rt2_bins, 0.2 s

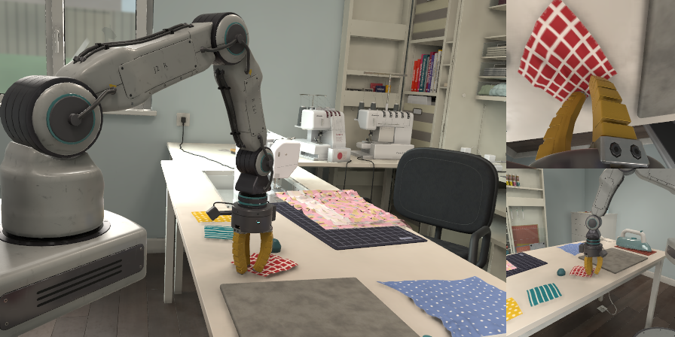R 488 -78 6, 1 0 -100, -66 -75 0, 18. Camera -347 -562 412, 85 50 -18, 51 -86 6

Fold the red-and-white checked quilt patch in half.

0 129 127 127 128 129 129 227
